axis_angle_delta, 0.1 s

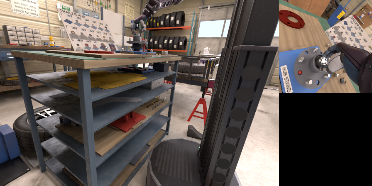R 438 -170 998, 0 0 -100, 95 32 0, 19, tips 9 24 104, 20 57 105, 5 55 105, -8 34 49, -18 34 44. Base. Camera 131 707 891, 28 -91 -30, -95 -31 5

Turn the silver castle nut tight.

position: -0.1 0.2 0.1; rotation: 0.01 0.01 -1.00 6.7; gripper: 0.5; thumb: 0.8 1.6 -0.5; index: -0.2 -0.8 -0.2; middle: 0.0 -0.6 -0.2; ring: 0.0 0.1 -0.1; little: 0.0 0.1 -0.1
base: 0.0 0.0 0.0
